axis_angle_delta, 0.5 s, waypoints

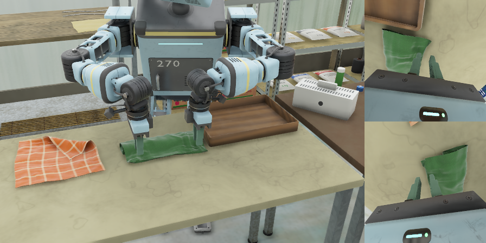R 596 -129 63, -5 -2 -100, -95 -30 5, 23. L 536 62 60, -4 -2 -100, 96 29 -5, 21. Base. Camera 1663 19 757, -87 -1 -49, -1 100 0

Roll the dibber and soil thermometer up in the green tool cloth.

right position: -7.8 -4.4 0.4; rotation: 0.28 -0.96 -0.01 3.0; gripper: 8.4
left position: -8.7 -0.7 0.5; rotation: 0.35 -0.94 -0.02 2.7; gripper: 8.5
base: 0.0 0.0 0.0
